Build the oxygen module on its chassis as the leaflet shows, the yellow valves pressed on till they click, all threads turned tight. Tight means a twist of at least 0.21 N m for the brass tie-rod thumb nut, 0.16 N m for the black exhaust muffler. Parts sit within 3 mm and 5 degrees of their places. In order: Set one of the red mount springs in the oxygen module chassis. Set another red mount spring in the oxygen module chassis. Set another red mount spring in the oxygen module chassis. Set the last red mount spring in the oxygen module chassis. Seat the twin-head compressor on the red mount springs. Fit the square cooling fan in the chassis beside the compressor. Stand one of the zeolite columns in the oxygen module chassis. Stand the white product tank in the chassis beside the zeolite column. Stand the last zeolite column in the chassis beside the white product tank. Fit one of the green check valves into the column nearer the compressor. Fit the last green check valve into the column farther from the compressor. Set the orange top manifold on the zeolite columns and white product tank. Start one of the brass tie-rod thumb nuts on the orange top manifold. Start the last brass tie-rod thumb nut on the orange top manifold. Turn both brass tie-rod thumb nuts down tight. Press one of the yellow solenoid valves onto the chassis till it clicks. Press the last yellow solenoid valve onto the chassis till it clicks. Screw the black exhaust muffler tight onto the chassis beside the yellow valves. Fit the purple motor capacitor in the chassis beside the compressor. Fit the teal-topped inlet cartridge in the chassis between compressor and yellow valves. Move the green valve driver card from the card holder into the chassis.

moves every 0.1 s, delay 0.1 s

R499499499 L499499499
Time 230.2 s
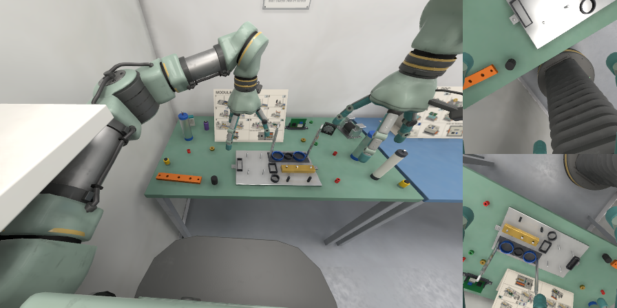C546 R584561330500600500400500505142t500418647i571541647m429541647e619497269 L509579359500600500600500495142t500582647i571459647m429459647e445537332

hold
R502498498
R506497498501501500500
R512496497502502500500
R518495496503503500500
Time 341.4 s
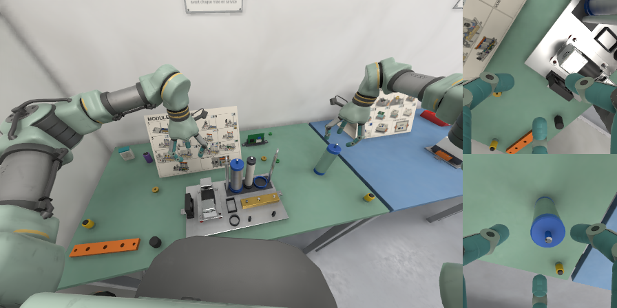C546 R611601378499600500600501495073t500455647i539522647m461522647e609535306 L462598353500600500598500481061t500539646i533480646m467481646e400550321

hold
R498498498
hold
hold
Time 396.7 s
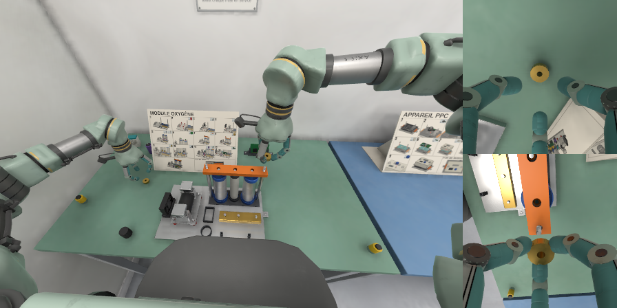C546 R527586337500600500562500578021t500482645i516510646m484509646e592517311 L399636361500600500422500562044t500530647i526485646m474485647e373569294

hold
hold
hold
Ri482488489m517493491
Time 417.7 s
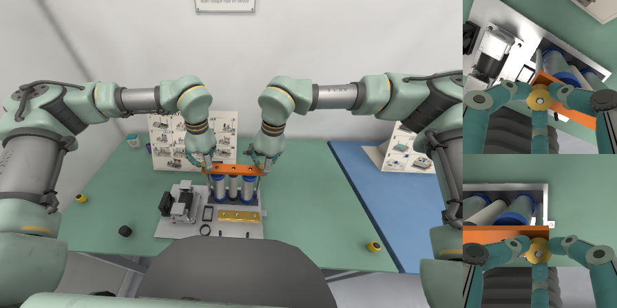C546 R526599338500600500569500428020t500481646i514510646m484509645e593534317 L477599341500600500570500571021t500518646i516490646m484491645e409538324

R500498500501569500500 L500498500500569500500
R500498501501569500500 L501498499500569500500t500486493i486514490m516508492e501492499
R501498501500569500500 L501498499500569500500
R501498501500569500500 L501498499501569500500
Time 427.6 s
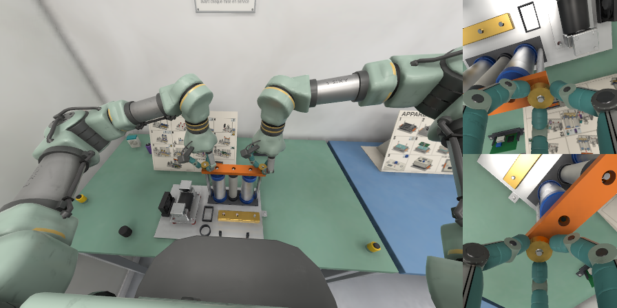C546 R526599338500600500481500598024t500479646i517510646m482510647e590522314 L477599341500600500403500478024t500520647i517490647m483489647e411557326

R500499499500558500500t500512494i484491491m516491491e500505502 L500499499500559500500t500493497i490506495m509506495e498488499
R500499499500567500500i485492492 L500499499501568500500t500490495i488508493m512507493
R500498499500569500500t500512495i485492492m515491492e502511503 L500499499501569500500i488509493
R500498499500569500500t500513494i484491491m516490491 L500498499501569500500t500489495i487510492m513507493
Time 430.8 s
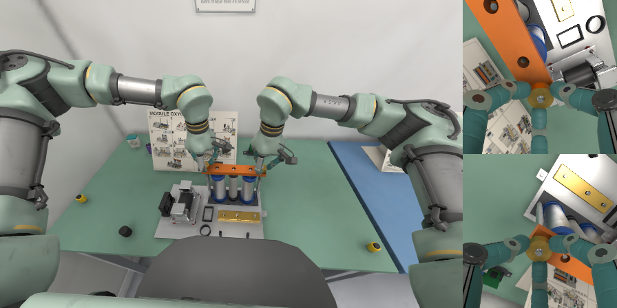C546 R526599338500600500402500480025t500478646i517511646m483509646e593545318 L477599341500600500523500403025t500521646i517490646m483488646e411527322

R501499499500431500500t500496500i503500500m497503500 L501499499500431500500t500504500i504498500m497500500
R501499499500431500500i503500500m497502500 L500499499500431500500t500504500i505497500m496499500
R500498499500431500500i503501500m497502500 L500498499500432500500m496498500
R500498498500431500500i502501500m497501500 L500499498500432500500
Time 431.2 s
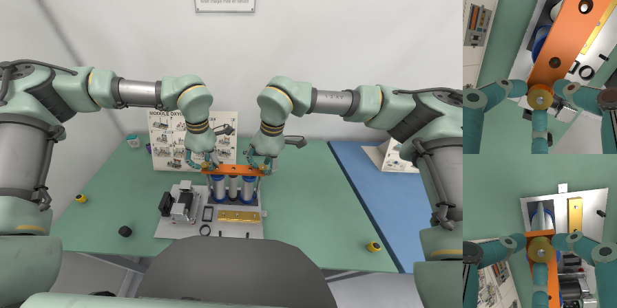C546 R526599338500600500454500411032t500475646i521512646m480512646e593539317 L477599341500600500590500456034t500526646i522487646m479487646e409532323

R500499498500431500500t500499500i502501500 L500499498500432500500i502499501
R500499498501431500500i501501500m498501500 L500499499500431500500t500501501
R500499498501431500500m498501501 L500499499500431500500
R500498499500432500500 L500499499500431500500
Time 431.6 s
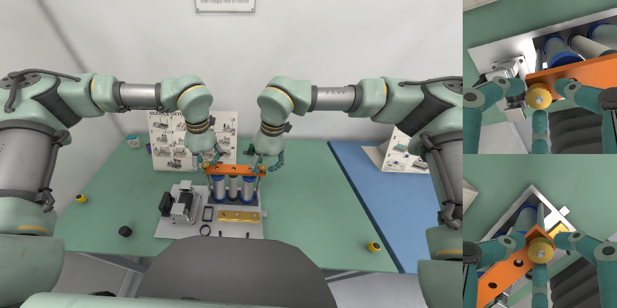C546 R526599338500600501541501409036t500474646i523513646m477513646e593533316 L477599341500600500591500542038t500527647i523486647m477487646e409536324

R500498499500432500500i501501500 L500498499500432500500e500517503
R500498499500431500500t500499500 L500499499500432500500
R500499499501431500500 L500499499500432500500
R500499498500431500500t500503500i497498500m504498500 L500499498500432500500
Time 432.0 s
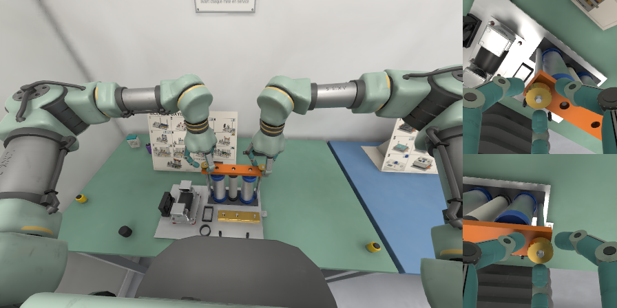C546 R526599338500600500597500474038t500473646i523513646m476514647e592529316 L477599341501600500525500597038t500527647i523486647m477486646e409542325

R500499498500431500500t500509500i492495500 L500499498500432500500
R501498499500431500500t500506501i496498501m505497500 L501498498500431500500t500495500i496503500m503502501
R501498499501431500500t500504500i496498500m505497500 L501498499500431500500t500494500i495503500m508505501
R501498499500439500500t500499500i497498500m505497500 L501499499500432500500t500494499m504502500
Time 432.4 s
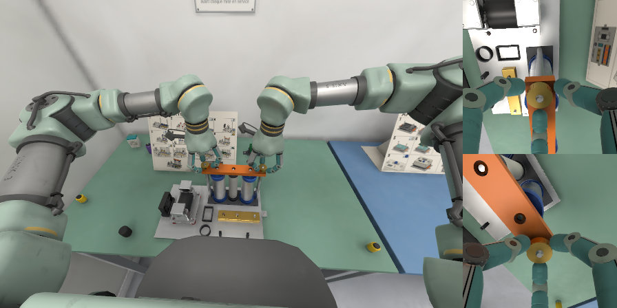C546 R526599338500600500581500559026t500479647i518510647m481511647e591526315 L477599341500600500441500580031t500523647i521488647m480488647e409548325

R500499499500479500500t500505498i494497498m505498498 L500499499500432500500t500494500i495503500m505503500
R500499499500523500500t500511496i488493494m512494494 L500499499500439500500t500497499i497502498m504502498
R500499499500553500500t500514494i485491491m515492491 L500499499500479500500t500493497i491505496m509506496
R500499499500562500500 L501499498500524500500t500488494i485508492m515509492e502498501
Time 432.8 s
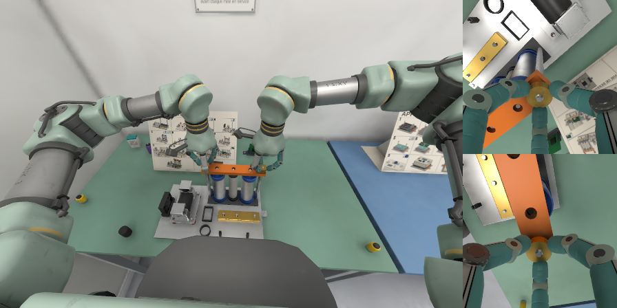C546 R526599338500600500584500554021t500481646i515509646m484510646e591526315 L477599341500600500403500524023t500520647i518490646m484491646e410553326

R500499499500563500500 L501498498500553500500t500485493i482510490m517510490
R500498499501563500500t500510495i489492493m512492493 L500498498500562500500t500488494i486509492m515507492
R500498499501563500500t500512495i487491493m513490492 L500498499500563500500t500487494i485510491m517507491
R500498499500563500500t500513494i485490491m515489491 L500498499501563500500t500488494i487510492m515505492
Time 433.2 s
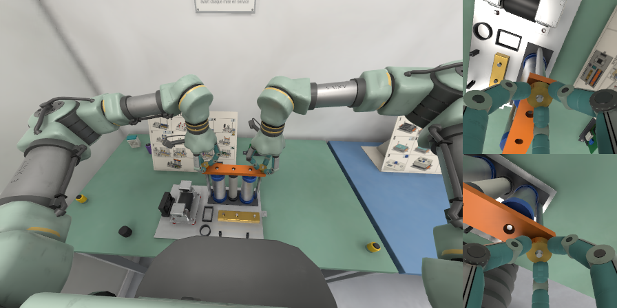C546 R526599338500600500597500475021t500481646i515509646m484510646e592529316 L477599341500600500444500583021t500519646i516490646m484493646e409548325

R499498499500563500500t500514493i484489490m516488490 L500498499501563500500t500487494i485511491m517506491
R499498499500563500500t500509496i490492494m511492494 L500498499501563500500i484512490m518507490
R499498499500563500500t500511496i488491493m512490493 L500498499500563500500
R499498499500559500500t500512494i486490491m514489491 L500498499500563500500
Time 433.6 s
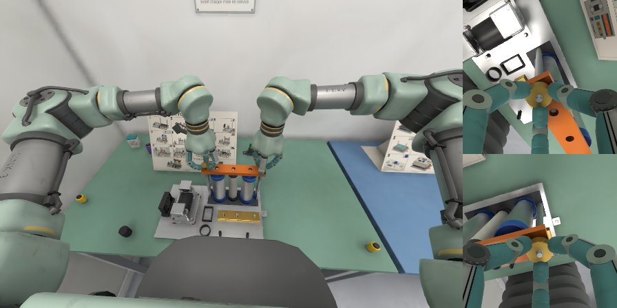C546 R526599338500600500549500413021t500482646i516509646m484511646e592533317 L477599341500600500521500598020t500518646i517490646m485492646e409542325

R500499500500541500500t500514493i483489490m515487490 L500498499500563500500
L500498500501563500500
Rt500513494 L500498500501564500500
L500498500501560500500
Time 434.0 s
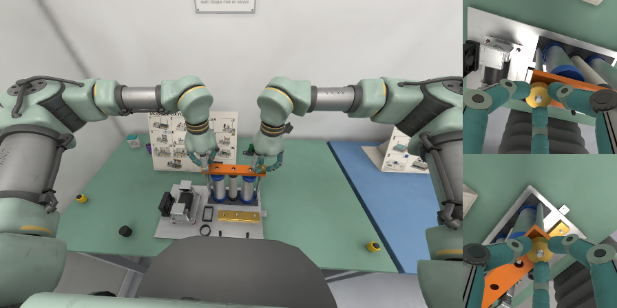C546 R526599338500600500514500401021t500482646i516509646m484511646e593535317 L477599341500600500586500551020t500518646i517490646m485492646e409537324

L500498500500541500500
L500498500500519500500
hold
L501498500
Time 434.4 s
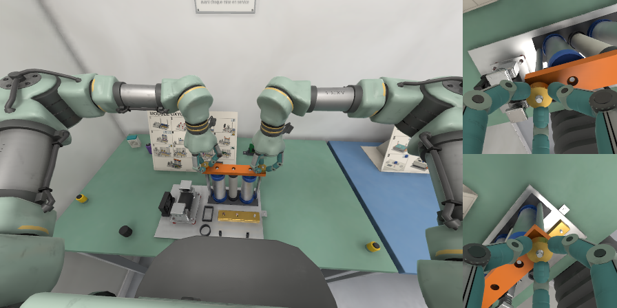C546 R526599338500600500514500401021t500482646i515509646m484511646e593535317 L477600341500600500598500517020t500518646i516489646m484492646e409535324

hold
R500498499501503500500m514486490 L501498500501503500500i485514490m519506490
R500498499501518500500 L501498499501518500500
R500498499500534500500 L501498499501534500500
R500498499500545500500 L501498499500545500500
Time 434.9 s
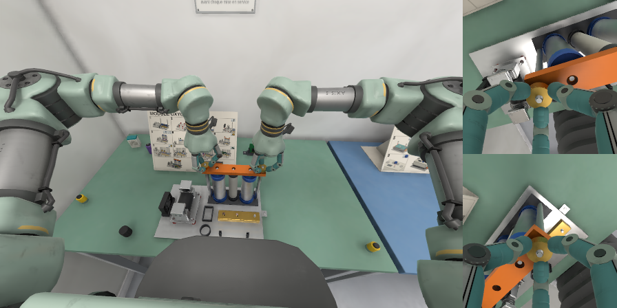C546 R526599338500600500501500400021t500482646i516509646m484511646e593536317 L477600341500600500600500504020t500518646i516489646m484492646e409534324

R500498499500549501500 L501498499500549500500i486515490m520505490
R501498499500549501500e500514502 L501498499500550500500
R501499499500547500500i482491490m512485491 L501498499500547500500i488517491m522501490
R501499499500532500500 L502498499500533500500i489519490m523500490
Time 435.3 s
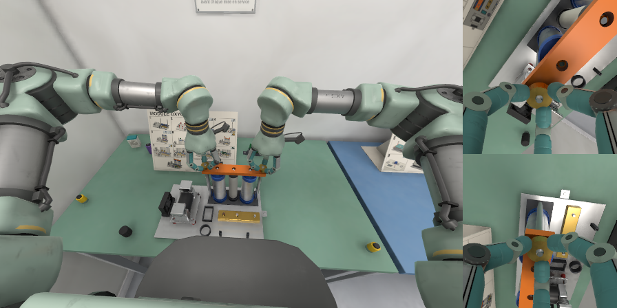C546 R526599338500600500443500418021t500481646i517507646m485512645e594540317 L477599341500600500584500446021t500518646i514487645m482495646e410531323

Ri479494490
R502499498500504500500m510488493 Li492522491m523499490
Ri477496489
Li493523491
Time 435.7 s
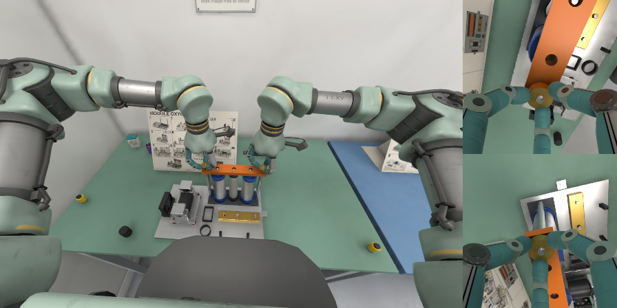C546 R526599338500600500428500431021t500482646i520506646m486509645e594541317 L477599340500600500571500430020t500519646i512487645m484493646e410530323

R502499497500503500500 L502498498501503500500
R502499497500516500500i476497489 L502498498501516500500
R502499497500531500500 L502498498501531500500
R502499497500541500500 L502498498500541500500
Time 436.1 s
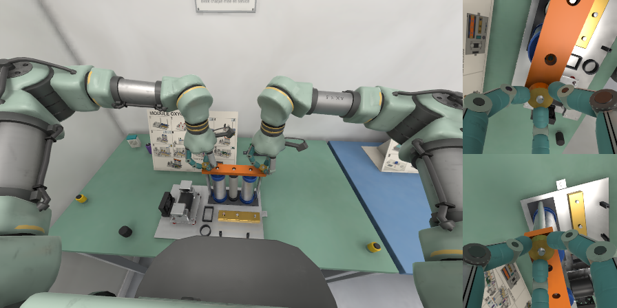C546 R526599338500600501420500440021t500482646i519506646m486509645e594542317 L477599341500600500563500423020t500519646i512487645m484492646e410529322

R500499499500541500500t501513494i477499489m511485492 L502498498500542500500
R500499499500528500500t501512494i477501490m511482491 L502498498500529500500t499485493i494525490m522500490
Rt501513494i476504490m510480491 L504498498500515500500
Rt501513494i475506490m508480492 Lt499485493m521496491
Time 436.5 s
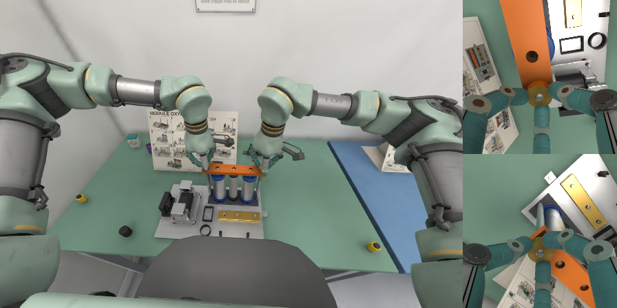C546 R527599338500600500402501479020t500482646i518501645m486512645e594544318 L477599341500600500525500403020t500519646i511484645m485495645e410528322

R500499499500501501500
Rt501513494i475507490m508478491
hold
Rt501510495i481502492m509486493 Lt499489495i493519493m515501493
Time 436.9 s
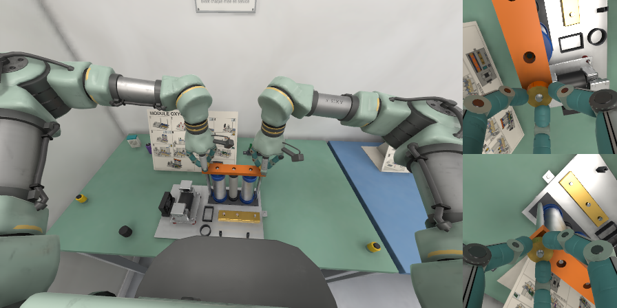C546 R526599338500600500402500480020t500482646i518502645m486512645e594545318 L477599341500600500524500403020t500518646i511484645m485495645e410528322

Rt500503498i494500498m503495498 Lt500496498i497505498m506499498
R500498499t500499500i501500500m499500500 Lt500501500i501500500m500499500
Rt500498500i501502500m498501500 Lt500502500i503500500m499498500
Rt500497500i502503500m496501500 Lt500504500i505500500m499498499
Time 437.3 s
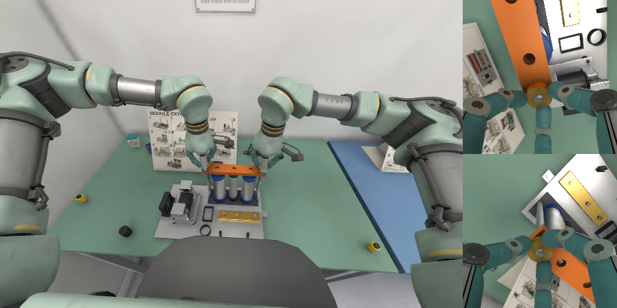C546 R526599338500600500402500480024t500480646i520501645m485514645e594545318 L477599341500600500523500403025t500520646i511482645m481495646e411527322

Rt500496500i503504500m496501500 Lt500504500i505499500m499497499
Rt500492501i508509501m491502501 Lt500508500i510500501m494492500
Ri505510501m493501501 Li510502501m493491500
R500499499t500495500i503508501m494500501 Li508503501m495492500
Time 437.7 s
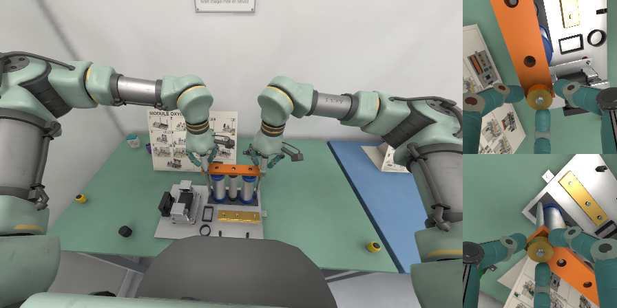C546 R526599338500600500402500480038t500473647i526509646m478515646e593545318 L478599341500600500522500403038t500528646i521483646m476488646e410527322

Ri500505501 Lm498497501
Li502501501m500500501
Lt500501501m501501501
Rm499500500 Li501501500
hold
R500496499 L500496499
